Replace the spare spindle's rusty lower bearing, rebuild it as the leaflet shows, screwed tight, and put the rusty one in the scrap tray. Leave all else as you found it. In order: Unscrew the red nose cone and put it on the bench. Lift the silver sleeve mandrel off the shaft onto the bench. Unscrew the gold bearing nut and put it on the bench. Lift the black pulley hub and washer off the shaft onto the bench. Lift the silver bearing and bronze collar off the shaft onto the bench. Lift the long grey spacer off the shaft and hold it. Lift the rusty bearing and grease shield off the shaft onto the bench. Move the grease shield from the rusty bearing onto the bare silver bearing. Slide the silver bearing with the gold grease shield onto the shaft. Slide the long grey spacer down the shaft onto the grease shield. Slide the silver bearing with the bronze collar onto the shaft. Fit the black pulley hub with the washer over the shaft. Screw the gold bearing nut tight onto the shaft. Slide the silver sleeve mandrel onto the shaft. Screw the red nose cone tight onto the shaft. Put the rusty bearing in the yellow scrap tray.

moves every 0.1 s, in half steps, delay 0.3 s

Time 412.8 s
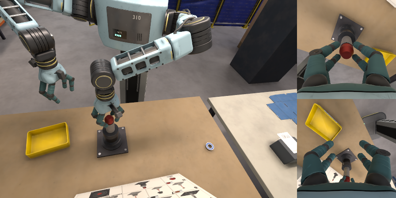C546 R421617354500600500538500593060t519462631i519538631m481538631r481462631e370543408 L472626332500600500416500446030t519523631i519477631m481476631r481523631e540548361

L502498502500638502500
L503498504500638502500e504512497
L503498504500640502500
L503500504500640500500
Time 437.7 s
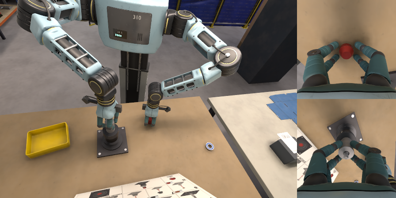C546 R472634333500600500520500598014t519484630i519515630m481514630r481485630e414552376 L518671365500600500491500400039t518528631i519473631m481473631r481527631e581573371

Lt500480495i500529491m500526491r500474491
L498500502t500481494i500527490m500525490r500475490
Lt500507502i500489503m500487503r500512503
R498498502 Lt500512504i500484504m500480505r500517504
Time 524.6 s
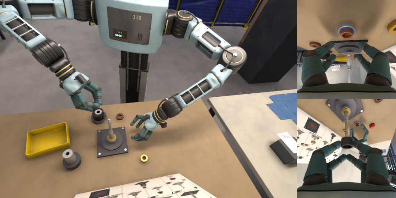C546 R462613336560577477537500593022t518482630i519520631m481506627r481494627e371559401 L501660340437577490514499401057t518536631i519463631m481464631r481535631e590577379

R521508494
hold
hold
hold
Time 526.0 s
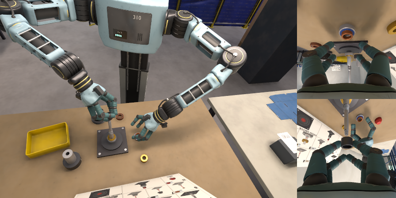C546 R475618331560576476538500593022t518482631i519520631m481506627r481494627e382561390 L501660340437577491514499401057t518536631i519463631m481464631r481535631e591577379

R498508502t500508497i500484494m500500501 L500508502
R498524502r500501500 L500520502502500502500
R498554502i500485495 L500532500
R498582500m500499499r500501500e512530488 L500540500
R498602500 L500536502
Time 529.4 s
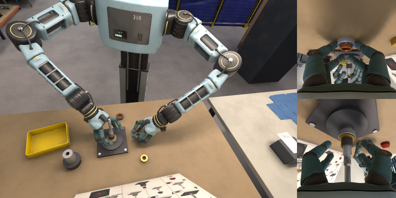C546 R474657331560577476538500593070t518457631i519543631m481542631r481457631e388579386 L501668340436577492514501401037t519526631i519473631m481486629r481514628e588582379

R423450551501500504500 L490436500t500495499i500508498m500499500r500501500
R418448570503498508500 L482412499t500494499m500501500r500499500e508456497
R426456589504498510500 L471394497t500493498i500510497m500503499r500497499e503446491
R436470606506498511500 L461382494t500492498i500512497m500504499r500496499e496448488
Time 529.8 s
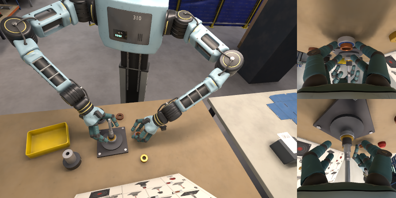C546 R468653334559577475538500592070t518457631i519543631m481543631r481457631e383576390 L501664339436576491514500401037t519527631i519473631m481481630r481519630e589580379

R448490612506500509500 L450380492t500492498i500513497m500505499r500495499e489450484
R456516613506498509500 L443378489t500492498i500514497m500504499r500496499
R465532597506498509500 L439382488m500503499r500497499
R476538573505498507500e483506533 L435386486i500513497m500501499r500499499
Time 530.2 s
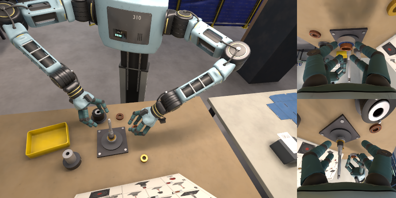C546 R455646349555580477538501592070t518457631i519543631m481543631r481457631e370569402 L496647338436576491514500401036t519526631i519473631m481484629r481516629e590572378

R487530545 L433400487t500494498i500511497m500498500r500502500
R494518523 L431420485t500495499i500510498m500496501r500504501
L433444485i500509498
R501502504500500502500 L437468486t500493499i500512497m500500501r500500501
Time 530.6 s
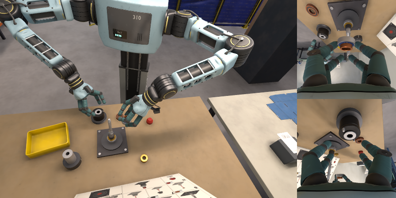C546 R449650364551583479538500593070t518457631i519543631m481543631r481457631e364570413 L485627336436577491514500401036t519526631i519473631m481487628r481513628e587564375

L448488490t500491498i500515496m500504499r500496499
L461500494t500490498i500516496m500505498r500495498
R503498504 L477506498t500491498i500514496m500503499r500497499
L490504500t500493498i500512497m500499500r500501500
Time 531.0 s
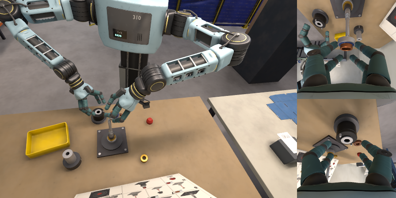C546 R448652366551584479538500593070t518457631i519543631m481543631r481457631e363570414 L473618333436577491514500401037t519526631i519473631m481484629r481516629e578559369

Li500510497m500497501r500504501
Lt500495499i500509498m500495502r500505502
hold
Lt500493499i500512497m500499500r500499500
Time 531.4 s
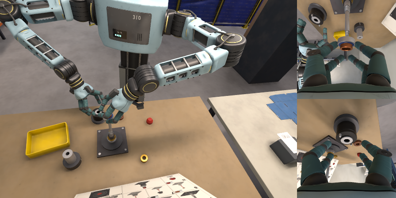C546 R448652366550584479538500593070t518457631i519543631m481543631r481457631e364570414 L469618332436577491514500401036t519526631i519473631m481487628r481513628e573559366

Li500513497m500502499
L502498502
L504498501i500512498m500501500r500499500
R502500502 Lt500494498i500511497m500499500r500501500
Lt500494499i500510498m500498501
Lt500495499i500509498m500497501r500503501
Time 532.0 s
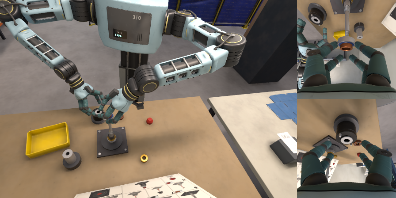C546 R448652366550584479538500593070t518457631i519543631m481543631r481457631e364570414 L469618332436576491514500401036t519526631i519473631m481485629r481515629e573559366

Li500510498m500499500r500501500
Lt500494499
L500500502t500493499i500511498m500501500r500499500
R502508502 L502506502t500493498i500512497m500502499r500498499
R502520502 L502518502
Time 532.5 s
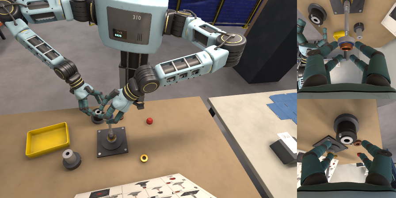C546 R448652366550584479538500593070t518457631i519543631m481543631r481457631e364570414 L469618332436576491514500401037t519526631i519473631m481483629r481516629e574559366

R501536504 L502544502i500511497m500501500r500499500
R500548502 L502568502r500501501
R500550502 L502588502t500493499i500513497m500501500r500499500
R500542502 L503598504500500498500e480538491
R500530502 L503598504i500512497e478538491
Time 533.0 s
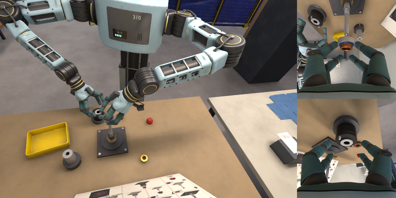C546 R449655366550584480538500593070t518457631i519543631m481543631r481457631e364571413 L470622332436576491514500401036t519526631i519473631m481485628r481515629e573561366

R500520502 L503588504r500501500
L503570504t499493498i500510497m500499500
L503552504t499494499i500509498m500498501r500503501
L503538504t500495499m500497501
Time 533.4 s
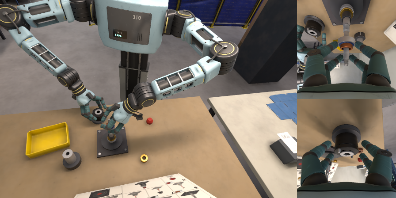C546 R448663366551584480538500593070t518457631i519543631m481543631r481457631e366575410 L470638332437577491514500401036t519526631i519473631m481485629r481514629e570567365

L503532504t500495499
L500522502m500499500
L500514502t500494499i500510498
L500506502t500493498i500511497m500502499r500498499
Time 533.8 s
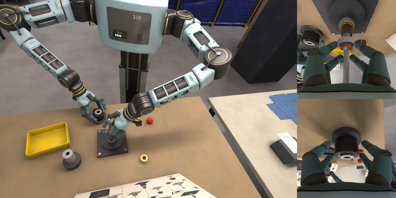C546 R448664366550584480538500593070t518457631i519543631m481543631r481457631e366575410 L470649332437577491514500401037t518526631i519473631m481484629r481516629e568573364

hold
hold
Rt500506500i500495500m500494500r500506500 Lt500494499i500509498
Rt500512500i500489500m500488500r500512500 Lt500498500i500503500m500500501r500501500
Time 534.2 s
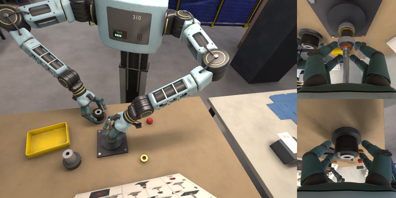C546 R448664366550584479538500593070t518457631i519543631m481543631r481457631e366575410 L470652332437577491514500401037t519526631i519473631m481483629r481517629e567575364

Rt500512500i500489500m500488500r500512500 Lt500501500i500499500m500498500r500502500
Rt500512500i500488500m500488500r500512500 Lt500503500i500497500m500496501r500504501
Rt500502499i500496499m500496499r500504499 Lt500505500i500495500m500494500r500506501
Rt500512497i500482496m500480496r500518496 Lt500512500i500489500m500484502r500517502
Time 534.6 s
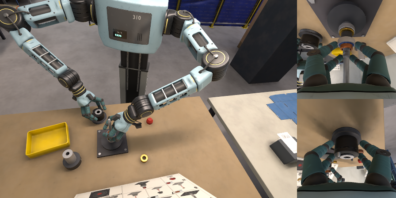C546 R448664366550584479538500593055t518465631i519537631m481536631r481464631e366575410 L470652332437577491514500401038t519527631i519473631m481484629r481516629e567575364

Rt500523493i500466488m500465488r500533488 Lt500507500i500493500m500484502r500516502
Rt500528490i500460483m500459482r500540483 Li500496500m500487501r500513501
Rt500526491i500461484
R501498504m500460483 Lm500496500
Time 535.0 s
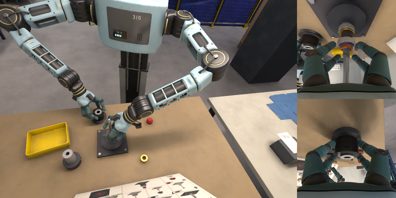C546 R448664366550584479538500593047t519469631i519532631m481532631r481469631e366575410 L470652332437577491514500401053t519535631i519466631m481474630r481526630e567575364

L503498504r500502500
R501494504 L513492504
R501488504 L529482505
R502472502 L560470506501498492500
R504452499e495476505 L588464504503494483500
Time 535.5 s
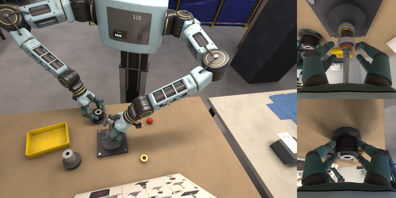C546 R449664366550584480538500593045t519470630i519531631m481531631r481470631e366576410 L470652332437577491514500401056t519536631i519464631m481465631r481535631e567575364

R508426497500500500500e489464510 L606478489507490466500
R511402490e489454510 L611500471509486454500
R517384481500500502500 L607530450513484443500
R521378470 L599550437514482439500
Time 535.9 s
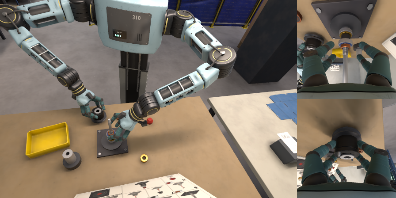C546 R448661366550584480538500593045t519470630i519531631m481531631r481470631e365574411 L478648332440579491515500401056t519536631i519464631m481464631r481536631e574571366

R528380461 L591564428516482439500
R535382454502498502500 L583566427516482440500
R542386446 L569556440514484451500
R547390441e539456445 L550540457510488462500
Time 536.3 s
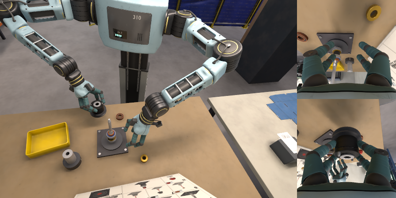C546 R451644363549585480538500592045t519470630i519531631m481531631r481470631e364567412 L497652325466594492524500403056t519536631i519464631m481464631r481536631e574566366

R548400437e543456444 L529522477
R550410435498500500500 L513510492
R550432433498500502500 L506502501499498496500
R550454433 L503500504
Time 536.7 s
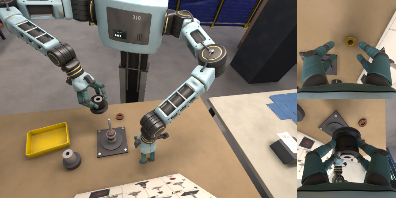C546 R457625354548586481537499593045t519470630i519531631m481531631r481470631e368559405 L510662314495600500533501405056t519536631i519464631m481464631r481536631e561570361

R547480440
R538498449500502500500
R528508463
R518510475
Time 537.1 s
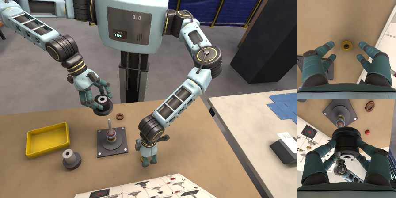C546 R465613342547586482537500593045t519470630i519531631m481531631r481470631e377554395 L512663313500600500534500406056t519536631i519464631m481464631r481536631e559570361

R508506488498500500500
R501500496
hold
hold
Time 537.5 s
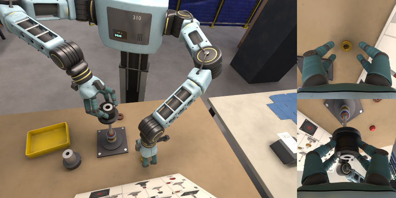C546 R471614334547586482538499593045t519470630i519531631m481531631r481470631e384554389 L512664313500600500534500406056t519536631i519464631m481464631r481536631e559570361

Rt499525492i501461484m501460482r501538483
hold
hold
Ri501461484m501461482r501538483 L499498504
R499494504i501461484m501461482r501538483
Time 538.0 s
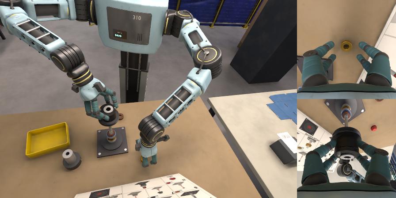C546 R471615332547586481537500593045t519470630i519531631m481531631r481470631e385555388 L512663313500600500534500406056t519536631i519464631m481464631r481536631e559570361

Ri501461484m501461482r501538483
Ri501461484m501461482r501538483
Ri501461484m501461482r501538483
Ri501461484m501461482r501538483
Ri501461484m501461482r501538483
R499498504i501461484m501461482r501538483 L501502504t500495500i500505500m500505500r500495500
R499502504i502461484m501461482r502538483 L501510504
R497514505498500500500i502461484m502461482r502538483 L500522502t500495500i500505500m500505500r500495500
R497530505i502461484m502461482r502538483 L500534502498500500500t500495500i500505500m500505500r500495500
R497544505i502461484m502461482r502538483 L500534502t500499500i500501500m500501500r500499500
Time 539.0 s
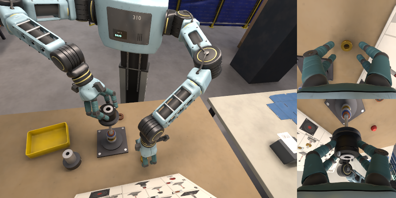C546 R471615333547586481537500593045t519470630i519531631m481530631r481470631e385555388 L512664313500600500534500406055t519535631i519464631m481465631r481535631e558571361

R499552504i502461484m502461482r502538483 L499528504t500492499i500512498m500512498r500488498
R501556504i502461484m502461482r502538483 L500514502t500498500i500503500m500503500r500497500
R501560504i502461484m502461482r502538483 L501506504t500491498i500513497m500513497r500487497
R501562504i502461484m502461482r502538483 Lt500501501i500498501m500497501r500503501
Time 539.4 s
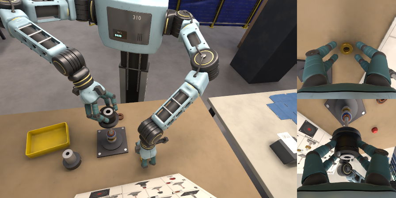C546 R471620333547586481537500593045t519470630i519531631m481530631r481470631e385557388 L512669313500600500534500406043t519530631i519470631m481470631r481530631e557574361

R501566504i502461484m502461482r502538483e512526490
R501568504i502461484m502461482r502538483 Lt500504501i500494501
R501562504i502461484m502461482r502538483 Li500497500
R501556504i502461484m502461482r502538483 Lm500499500
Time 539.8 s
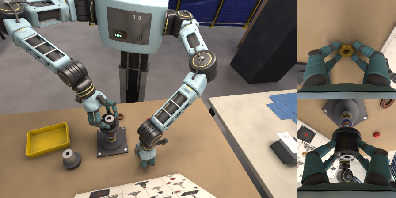C546 R471631332547586481537500593045t519470630i519531631m481530631r481470631e386562387 L512671313500600500534500406028t519523630i519479630m481479630r481521630e556575361

R501548504i502461484m502461482r502538483
R501544504i502461484m502461482r502538483
R499542504i502461484m502461482r502538483
R499538504i502461484m502461482r502538483
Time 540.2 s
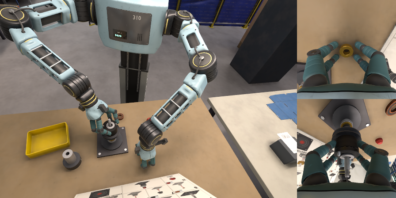C546 R471643332547586481537500593045t519470630i519531631m481530631r481470631e388567385 L512671313500600500534500406038t519527631i519473631m481473631r481527631e556575361

R499536504i502461484m502461482r502538483
R499528504i502461484m502461482r502538483
R499518504i502461484m502461482r502538483
R498508502i502461484m502461482r502538483
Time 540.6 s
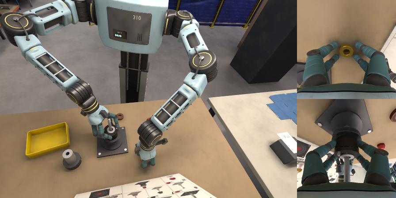C546 R472651333547586481537500593045t519470630i519531631m481530631r481470631e390571384 L512671313500600500534500406038t519527631i519473631m481473631r481527631e556575361

Ri502461484m502461482r502538483
Ri502461484m502461482r502538483
Ri502461484m502461482r502538483
Ri502461484m502461482r502538483
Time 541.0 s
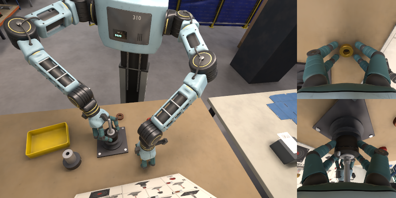C546 R471656332547586481537500593045t519470630i519531631m481530631r481470631e391573384 L512671313500600500534500406038t519527631i519473631m481473631r481527631e556575361

Ri502461484m502461482r502538483
R501500504t499513497i501479495m501479494r501521494 Lt500488500i500512500m500512500r500488500
Rt500499500i500499500m500499500r500499500
Rt500498500i500502500m500502500r500498500 Lt500487500i500512500m500512500r500487500
Rt500496500i500504500m500504500r500496500 Lt500498499i500503499m500503499r500496499
Rt500491500i500510500m500510500r500490500 Lt500494498i500508497m500509497r500491497
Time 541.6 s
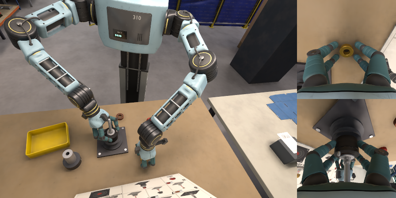C546 R471656332547586481537500593045t519470630i519531631m481531631r481470631e391574384 L512671313500600500534500406033t519525631i519475631m481475631r481525631e556575361

Rt500488501i500512500m500512500r500488500 Lt500491496i500514494m500515494r500486494
Rt499492501i500508500m500508500r500491500 Lr500486494
Ri500503500r500496500 Lt500492497
Li500512495r500487495
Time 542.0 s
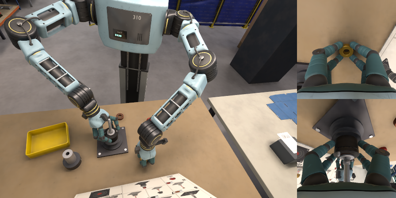C546 R472656333547586481537500593055t519464630i519536631m481536631r481465631e391574384 L512671313500600500534500406013t519515631i519485630m481485631r481515631e556575361

Rt500501500 Lm500512495
R495494505r500501500 L500494502i500513495
R485488509 L500490502m500513494r500487494
R466476516 L499472504500496500500t499492497
R441462524500500502500 L495450507500490500500i500513494m500514494r500486494
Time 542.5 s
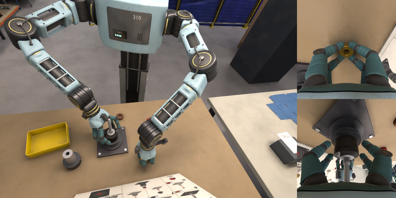C546 R472656333547586481537500593071t518456631i519543631m481543631r481456631e391574384 L512671313500600500534500406008t519512630i519487630m481488630r481512630e556575361

R419450524504498510500e445462537 L486424511500482500500i500514494e508450497
R407442513507494517500e457456532 L474402514500472500500
R408442485511490527500 L463392520502462500500
R415448451514486534500 L454392526502458500500
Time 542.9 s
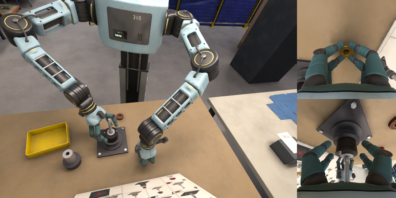C546 R467653334547586481538501593070t519457631i519543631m481543631r481457631e386571387 L511667313500600500536500407008t519512630i519488630m481488630r481512630e557573361

R426460421514486538500 L446396529502456500500
R435472403515486540500 L438398533502456500500
R444490396513486540500 L435400535502456500500
R448510397511486541500 L433402537502456500500
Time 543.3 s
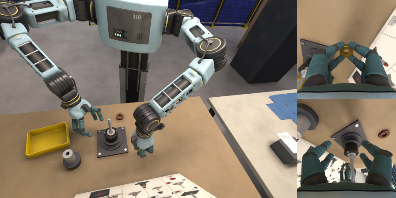C546 R451644333536592486533501594070t519457631i519543631m481543631r481457631e381564391 L506650316500600499554499416008t519512630i519488630m481488630r481512630e559561361

R457524414508488537500 L428406540500458500500
R469528436505492530500 L424412541500458500500
R482522463501494520500 L416432544500458500500
R491512483 L413458547502458500500
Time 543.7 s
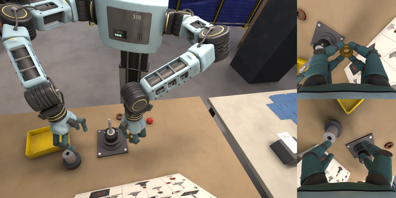C546 R439642316514599497525499597070t519457631i519543631m481543631r481457631e394564381 L495633321500600500574500432008t519512630i519488630m481488630r481512630e555552361

R495504495 L418484544502464500500
L433500537500472502500
R500500502 L457506523500482502500
L480506513
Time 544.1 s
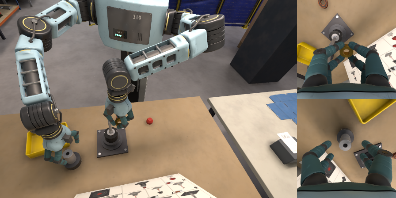C546 R435646307501600501520499598070t519457631i519543631m481543631r481457631e408569376 L481621328501600499588499453008t519512630i519488630m481488630r481512630e547545362

hold
hold
hold
hold
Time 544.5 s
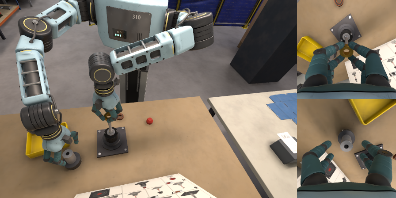C546 R434646307501600500520500598070t519457631i519543631m481543631r481457631e408569376 L472621332501600500594499465008t519512630i519488630m481488630r481512630e540545362

L502508502
L502522502
L502552502
L502580502
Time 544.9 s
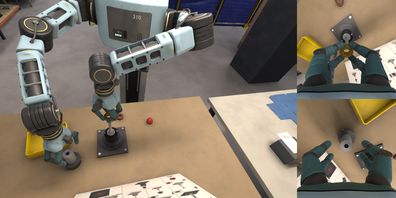C546 R435646307500600500520500598070t519457631i519543631m481543631r481457631e408569376 L472622333500600500594500466008t519512630i519488630m481488630r481512630e540546362

L502598502498500500500
L503598504
L503582504
L503558504
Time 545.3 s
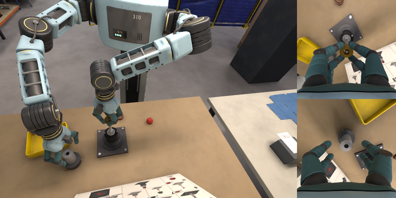C546 R435646307500600500520500598070t519457631i519543631m481543631r481457631e408569376 L472629332500600500594500465008t519512630i519488630m481488630r481512630e539549361

L503536504
L502520502498508500500
L500506502500546500500
L500498502500590500500
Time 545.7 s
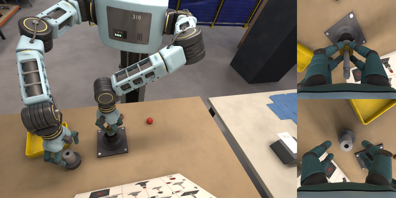C546 R435646306501600500520500598070t519457631i519543631m481543631r481457631e408569376 L472644332500600500594500465008t519512630i519488630m481488630r481512630e536557360

L500496502500624500500
L500496502500636500500
L500496502500640500500
L500498502500640500500
